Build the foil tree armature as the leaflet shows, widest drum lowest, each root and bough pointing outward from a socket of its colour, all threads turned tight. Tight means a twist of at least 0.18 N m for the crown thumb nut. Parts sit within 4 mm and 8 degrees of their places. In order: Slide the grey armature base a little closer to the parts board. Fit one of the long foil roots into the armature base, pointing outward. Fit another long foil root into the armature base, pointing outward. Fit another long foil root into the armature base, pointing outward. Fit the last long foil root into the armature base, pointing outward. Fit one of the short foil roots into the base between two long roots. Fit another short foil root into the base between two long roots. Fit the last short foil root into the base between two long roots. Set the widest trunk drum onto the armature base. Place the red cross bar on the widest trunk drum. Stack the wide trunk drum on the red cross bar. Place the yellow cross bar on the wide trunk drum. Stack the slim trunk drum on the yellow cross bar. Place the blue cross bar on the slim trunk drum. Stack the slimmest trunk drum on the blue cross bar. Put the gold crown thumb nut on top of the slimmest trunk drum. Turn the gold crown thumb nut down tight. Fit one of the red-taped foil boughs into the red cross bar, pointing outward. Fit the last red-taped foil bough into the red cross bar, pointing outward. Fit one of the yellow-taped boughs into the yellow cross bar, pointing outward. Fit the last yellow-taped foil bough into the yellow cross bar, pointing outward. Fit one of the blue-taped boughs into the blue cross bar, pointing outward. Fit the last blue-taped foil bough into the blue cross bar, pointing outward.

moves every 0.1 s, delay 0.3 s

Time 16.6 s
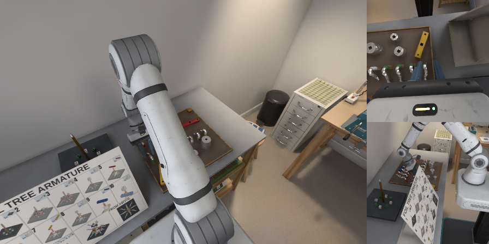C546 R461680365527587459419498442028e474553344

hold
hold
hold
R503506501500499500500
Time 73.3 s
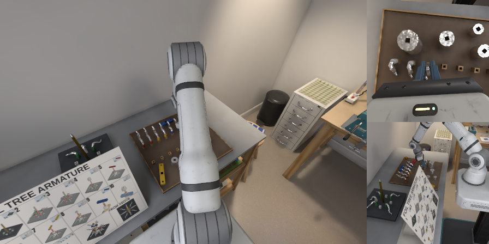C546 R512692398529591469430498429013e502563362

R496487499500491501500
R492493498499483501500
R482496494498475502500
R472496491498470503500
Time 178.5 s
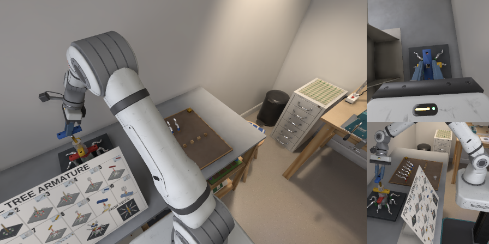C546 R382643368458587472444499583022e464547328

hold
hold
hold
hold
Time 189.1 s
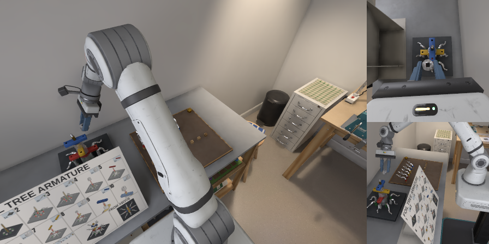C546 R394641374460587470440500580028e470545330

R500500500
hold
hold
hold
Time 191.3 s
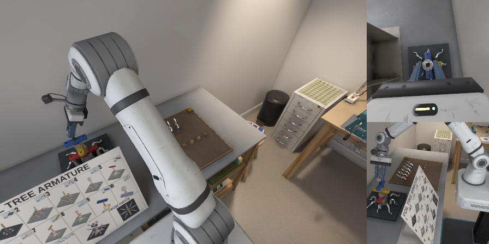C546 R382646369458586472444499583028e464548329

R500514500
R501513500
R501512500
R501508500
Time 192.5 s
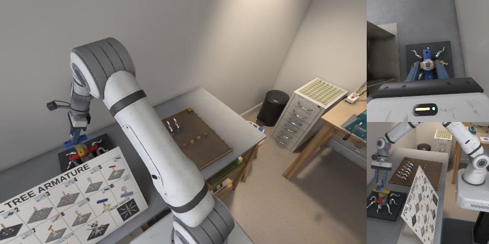C546 R382654369458587472444500583041e461551331

R508483505
R513485509501500498500
R521493515501500496500
R531501524501500495500
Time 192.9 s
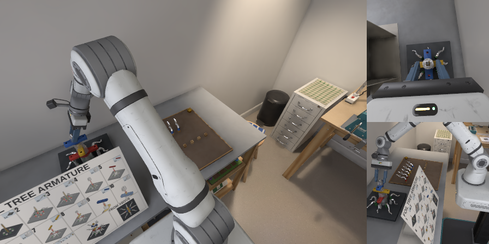C546 R383651369458587472444499583041e462550330

R541508530501500495500
R546511534502500494500
R547513534502501494500
R547513535502501495500
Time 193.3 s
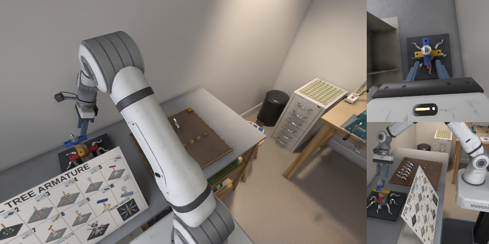C546 R393649377463589474444501583041e466548332

R548514535502501495500
R547514535502500495500
R547514534502500495500
R547514535503501495500
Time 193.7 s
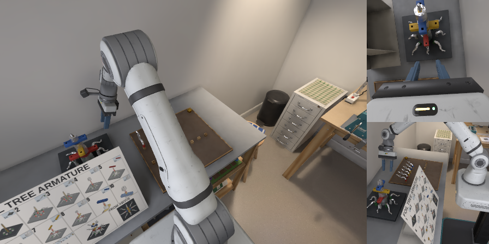C546 R410653389468592476445503583041e472550339

R548514534503501495500
R547514534503501495500
R547514534502501496500
R547515534502501496500
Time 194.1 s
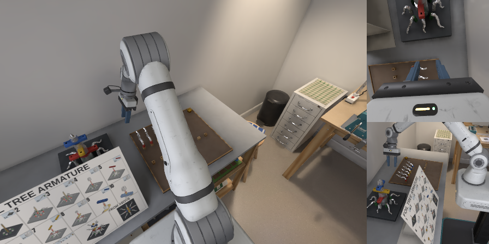C546 R429659403474594479446504584041e479553346

R548514534503501496500
R547514534504501495500
R547514534503501495500
R547515534503501496500
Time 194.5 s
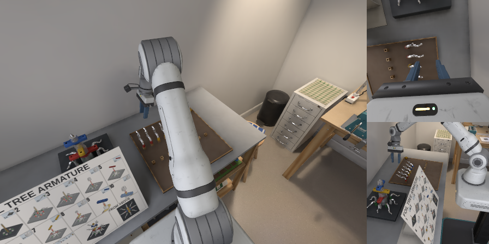C546 R450666419480596482447505585041e486558354

R548515534504501496500
R549515533504501496500
R548514532504501495500
R548515533504501495500
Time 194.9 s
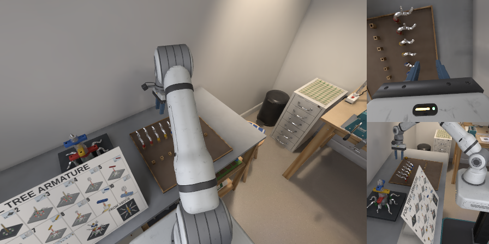C546 R469672433485598487449504586041e493565362

R548515533504501496500
R548516533505501496500
R546517531505501495500
R540518527505501495500
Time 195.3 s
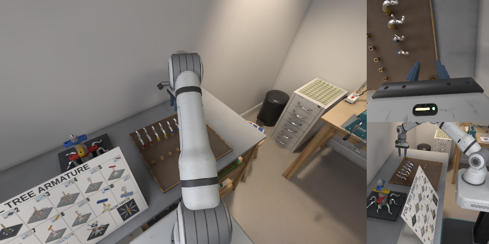C546 R488678447492599492450503587041e501574369

R530518520504501496500
R518518512503501497500
R507514505
R501508501
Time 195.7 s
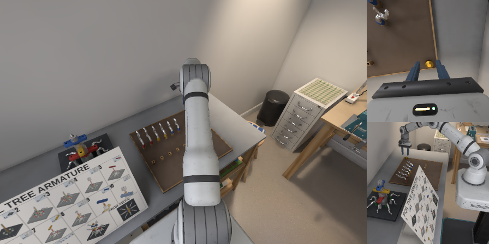C546 R506685458497600498451500587041e509585374

R500502500500500499500
hold
hold
hold
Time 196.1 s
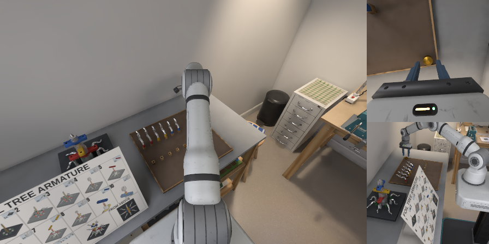C546 R509689460499600500452500588041e511591376

R500503500500501500500
R501508500500502500500
R501513500500502500500
R501514500
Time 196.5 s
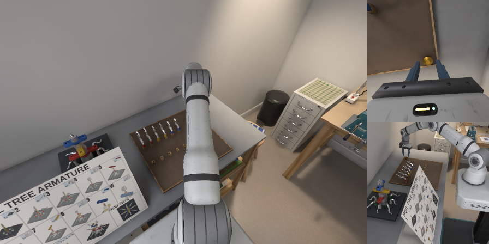C546 R509689460500600500452500588041e510591376

R500512500
R500509500
R500506500
hold
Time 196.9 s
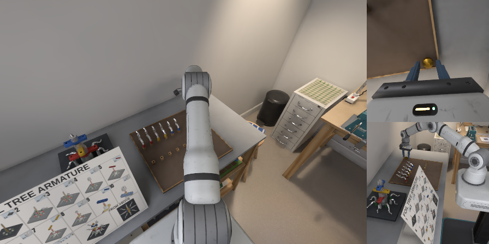C546 R509694461500600500454500589041e510594377

R500501500
R500500500500501500460
hold
R500500500500500500500
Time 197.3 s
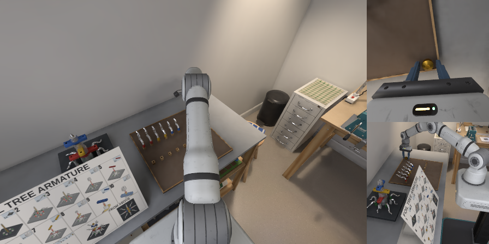C546 R509697461500600500454500589041e510596378

hold
hold
hold
hold
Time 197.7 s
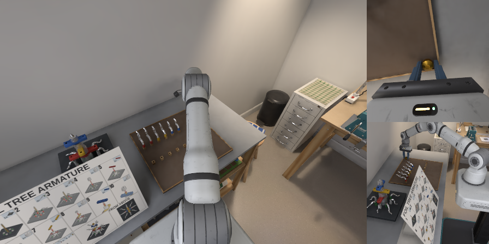C546 R509697461500600500454500589029e510596378

hold
R500492499500499500500
R499485499500496500500
R497482498500489501500
R494486495499481501500
R488486491498473501500
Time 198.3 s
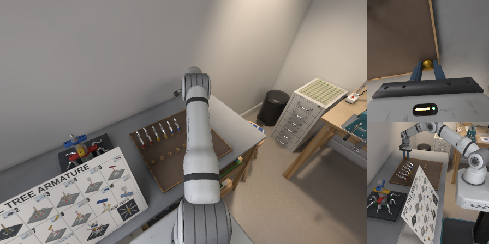C546 R509695460500600500454500589028e510595378

R482485486498469501500
R477484482498467502500
R473484479498467502500
R470484477497467502500
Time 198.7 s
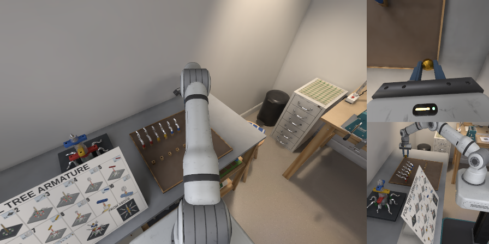C546 R506689458499600498430501571028e509590376

R468484476497468501500
R467484475497468501500
R466484474497467502500
R465484472497467502500
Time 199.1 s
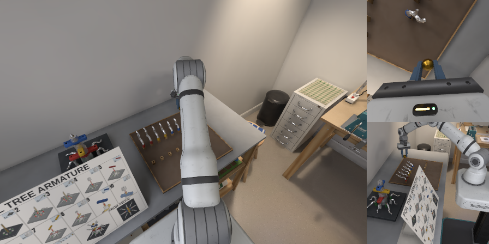C546 R495683450499600494406501533028e504581372

R465484472498467502500
R464484472498468502500
R464484472498468502500
R464484471498467502500
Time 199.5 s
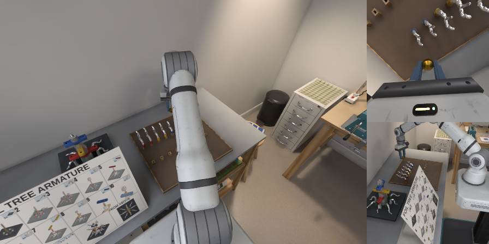C546 R483678440500600491400499493028e497572367

R464484471498467502500
R464484471498467502500
R464484471498468502500
R464484471498468502500
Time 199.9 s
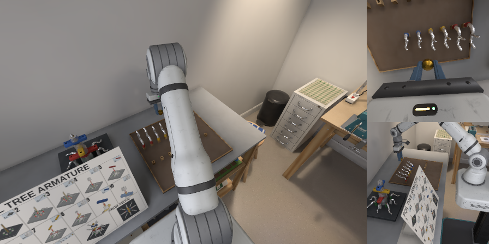C546 R467671427503599489417496445028e489564359

R464484471498467502500
R463484470498467502500
R464485470498467503500
R464484470499468503500
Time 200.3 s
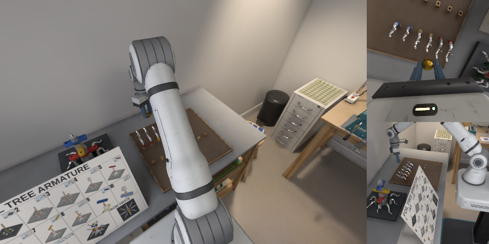C546 R452664416506599488449493414028e482557352

R465485471499468503500
R464485471499468503500
R464485471499467503500
R464485470499467503500
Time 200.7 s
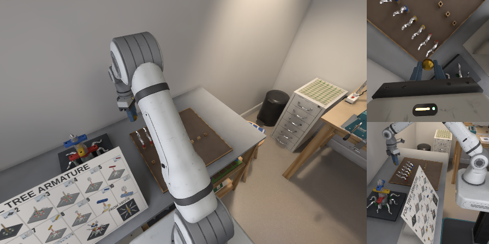C546 R437658403508599490493490401028e475552343

R465485470499467503500
R465485470500468503500
R466485471500468503500
R466486471500468503500
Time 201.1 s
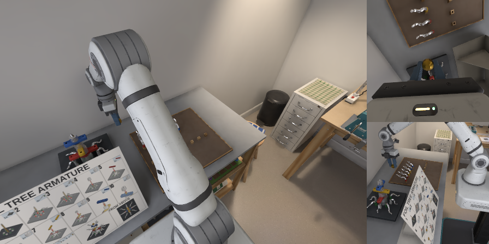C546 R425653393508599492533490406028e469548334

R466486472499467503500
R466487473499467503500
R467488474500467503500
R469490475500468504500
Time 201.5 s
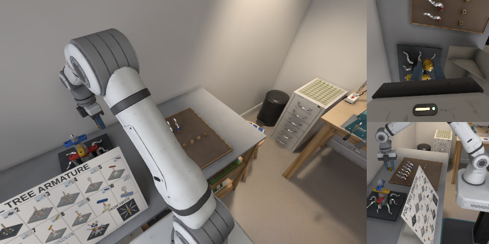C546 R409647380507600496575492435028e465545326

R470491477500468504500
R472493481500468503500
R475496484500468503500
R480498488500469503500
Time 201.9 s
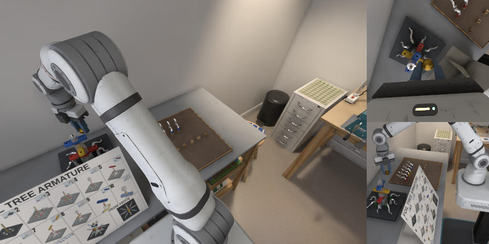C546 R396642369505600498597495475028e461544320

R487500493500472503500
R492503500500480502500
R495505505500489501500
R497504506
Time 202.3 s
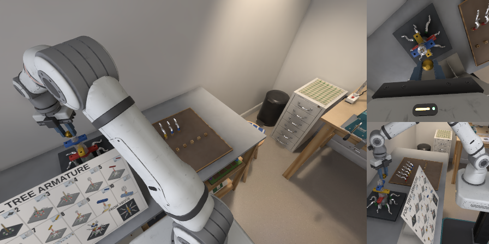C546 R387641363501600500598499519028e458545316

R499501503500499500500
hold
hold
hold
